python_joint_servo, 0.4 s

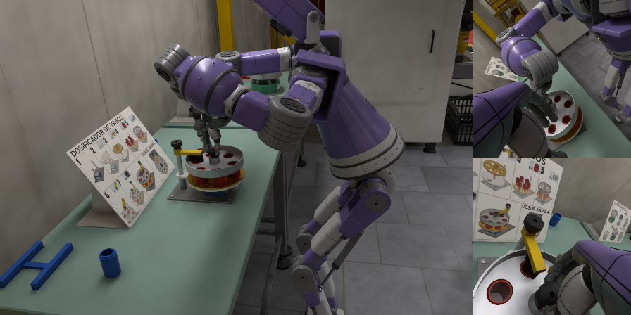R joints 115 -12 -97 97 71 -115 149, 384 120 166, 0 0 -100, 73 -69 0, 32, tips 12 22 124, 24 67 125, 7 70 125, -10 43 55. L joints 129 90 -80 110 132 -96 -60, 330 333 333, 0 1 -100, 0 100 1, 45, tips 15 -17 124, 23 -77 125, 6 -77 125, -10 -40 66. Torso joints 439. Base. Camera -14 1273 713, 24 -87 -43, -97 -23 -8
right.servo_j([2.005, -0.210, -1.701, 1.688, 1.235, -2.011, 2.608])
right.gripper.move(0.032)
right.move_thumb(0.012, 0.022, 0.124)
right.move_index(0.024, 0.067, 0.125)
right.move_middle(0.007, 0.070, 0.125)
right.move_ring(-0.010, 0.043, 0.055)
left.servo_j([2.255, 1.576, -1.398, 1.920, 2.311, -1.675, -1.045])
left.gripper.move(0.045)
left.move_thumb(0.015, -0.017, 0.124)
left.move_index(0.023, -0.077, 0.125)
left.move_middle(0.006, -0.077, 0.125)
left.move_ring(-0.010, -0.040, 0.066)
torso.move(0.439)
base.move(0.000, 0.000, 0.000)

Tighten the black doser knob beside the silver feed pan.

right.servo_j([2.005, -0.208, -1.697, 1.691, 1.241, -2.018, 2.614])
right.gripper.move(0.040)
right.move_thumb(0.009, 0.017, 0.124)
right.move_index(0.025, 0.074, 0.125)
right.move_middle(0.007, 0.076, 0.125)
right.move_ring(-0.010, 0.042, 0.057)
left.move_ring(-0.010, -0.040, 0.065)
